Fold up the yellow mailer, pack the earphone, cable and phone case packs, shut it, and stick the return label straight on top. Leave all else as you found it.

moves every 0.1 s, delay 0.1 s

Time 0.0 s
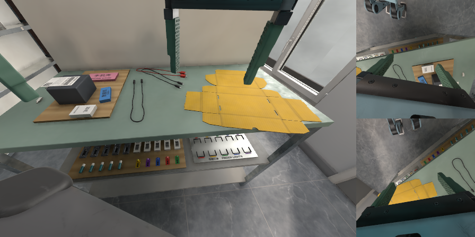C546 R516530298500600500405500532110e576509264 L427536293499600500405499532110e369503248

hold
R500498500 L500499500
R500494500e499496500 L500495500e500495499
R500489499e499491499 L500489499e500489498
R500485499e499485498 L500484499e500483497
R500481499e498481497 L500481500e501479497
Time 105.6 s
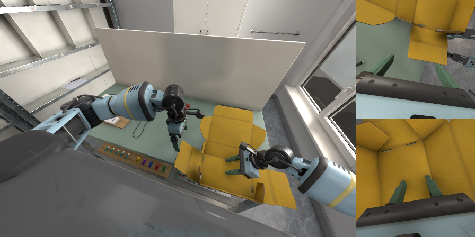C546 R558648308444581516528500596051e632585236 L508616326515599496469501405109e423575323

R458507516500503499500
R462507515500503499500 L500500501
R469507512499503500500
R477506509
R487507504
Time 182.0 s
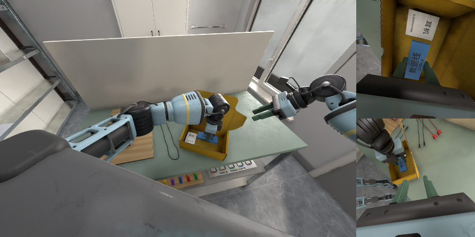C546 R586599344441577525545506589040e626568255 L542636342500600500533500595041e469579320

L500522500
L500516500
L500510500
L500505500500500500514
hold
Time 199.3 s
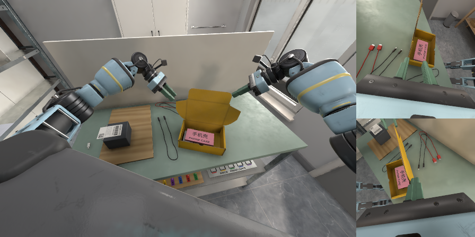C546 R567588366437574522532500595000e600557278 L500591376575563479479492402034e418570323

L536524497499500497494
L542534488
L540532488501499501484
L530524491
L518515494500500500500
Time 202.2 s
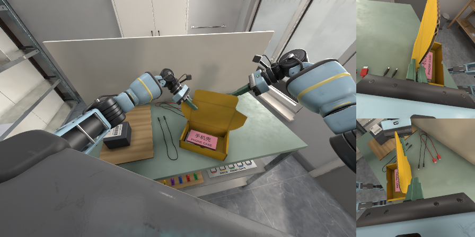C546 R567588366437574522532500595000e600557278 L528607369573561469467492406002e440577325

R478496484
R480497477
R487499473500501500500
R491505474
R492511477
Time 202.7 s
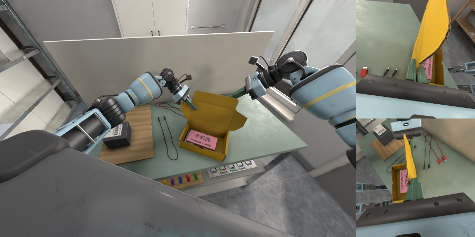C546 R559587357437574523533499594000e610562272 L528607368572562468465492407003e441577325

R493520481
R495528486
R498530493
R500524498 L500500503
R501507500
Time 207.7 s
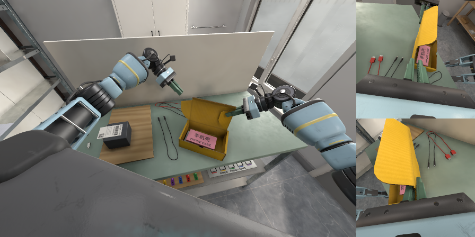C546 R562608355424561521533508594006e610578267 L508589379569566471467493406008e435565327

L504501511508500511500
L503501511508500511500
L507510505506501508500
L510525496
L511533490
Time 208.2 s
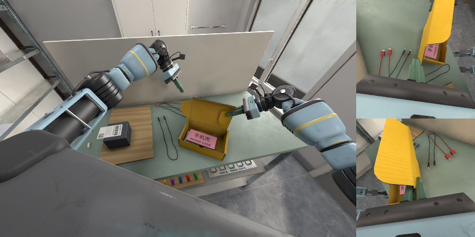C546 R562608355424561522533508594006e610578267 L511592384554582480466500406000e443558328

L510533490
L508523493
hold
L501500499
hold
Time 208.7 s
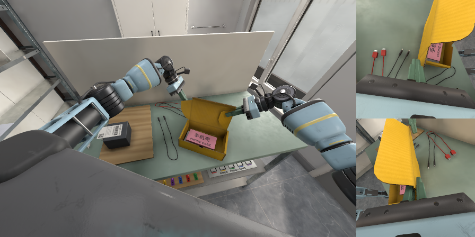C546 R562608355424561521533508594006e610578267 L515605380554582481466500406000e442566327

hold
L494499493499500500500
L486498483498499500500
L486497478497497501500
L493498478496496501500
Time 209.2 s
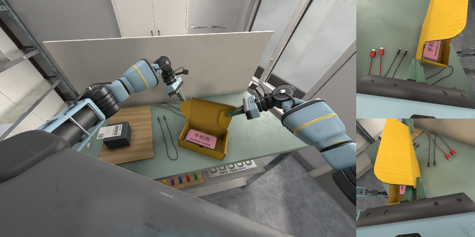C546 R561608355424561521533508594006e610578267 L513604376554582480467499406000e436568327

L502498479495495501500
L507498481494494501500
L510498485494493501500
L512499489494493501500
L512499493493493501500
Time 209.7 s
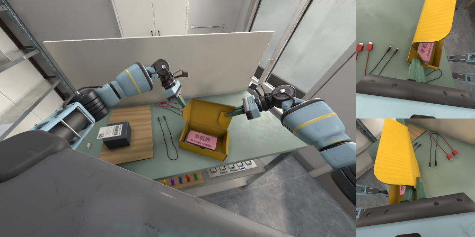C546 R561608355423561519530508595007e610577268 L513604366555581479478490403000e428570325

L511500496493493501500
R499501499504503498500 L506501494494494501500
R497502494509502496500 L501503489495495501500
R495502489512501495500 L498505487496496501500
R495502488513501495500 L498507488497497500500
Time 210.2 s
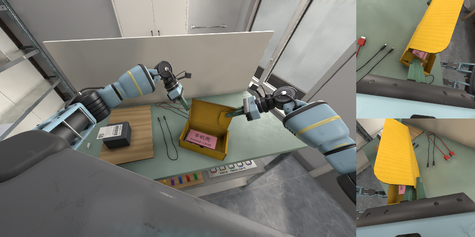C546 R561608354425562525533501594007e613579264 L517604362555580477491479403000e428571325

R495504488514500494500 L497508488496495501500
R494505487515500494500 L496510488494493501500
R493507486516500493500 L495512488493492502500
R494508486517500493500 L496513489493491502500
R494510487517500493500 L496514490492491502500
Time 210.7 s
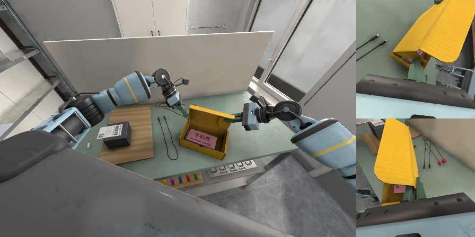C546 R559609347432560543532471590007e623584252 L514609356556579475502469405000e422574323

R495511487516500493500 L496515491492491502500
R495512488516500493500 L497515493493492502500
R495513488516500493500 L498515494494493502500e494503497
R496514489516499493500 L498514496495494502500
R496515489516499493500 L498513497496494501510
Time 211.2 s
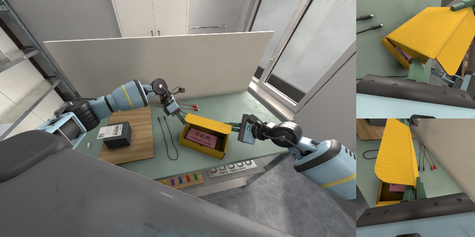C546 R555613339440549564526437573007e628591237 L512618350557577473519456412000e418578320

R496515490515500493500 L490502504497496500508
R496516492514500493500 L480486513498499500523
R497516493513500494500 L486481525499499500500
R498515493513500494500 L503489534499499501537
R499512495509500496500 L521497532499499501500
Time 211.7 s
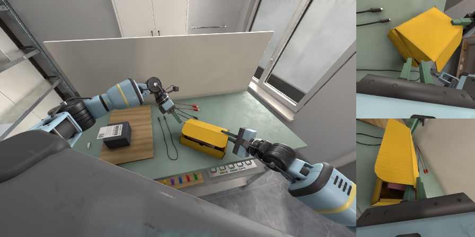C546 R554620334445534576517415550006e626600228 L507615358558577473524452415035e420576322

L531500524499498501531
L536506510499498501500
L539511497499498501531
L540513490499498501500
L539513489499498500500
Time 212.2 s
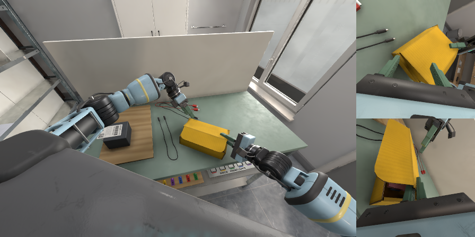C546 R553621333446531578515412545006e625602226 L523617365558577473526450417088e437575325

L529517489
R501503500499500500520 L515521488501500500500
R503504499500501501500 L505516491501501500500
R505504497500501502526 L501510495
R508502494501501502500
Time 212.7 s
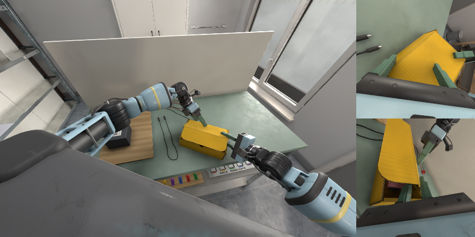C546 R553622333446531578515412545027e625602226 L536626359558577473527450418096e445580324

R512501492 L499501499
R521500488
R531496484500500499496
R525491486499498495500e524463491
R510484493497495490494
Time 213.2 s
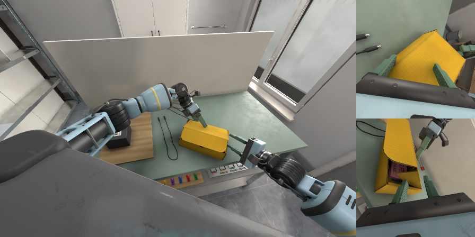C546 R563622327446529579517412544039e632595218 L536626359558576473527450418096e445580324

R501481498496494486500
R499481498496494484496
R497481496496494485500
R495480496496493485496
R492484495496493485500
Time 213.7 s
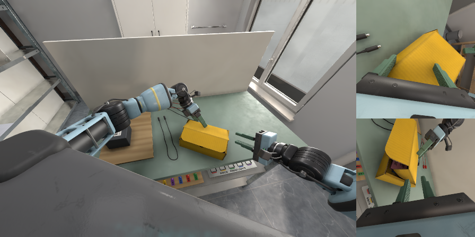C546 R565611324449549570487414550024e639577224 L536626359558576473527450418096e445580324

R489486494496494485496
R486488492496494485500
R485489492496494485500
R489494494497495489500
hold
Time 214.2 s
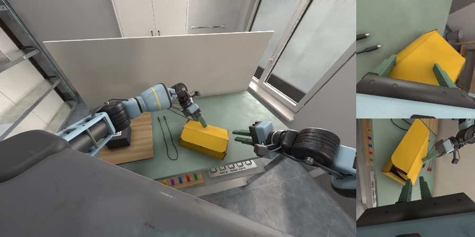C546 R559605321456566561460425553021e638572233 L536626359558576473527450418096e445580324

R500500500
hold
R500499500
hold
hold
hold
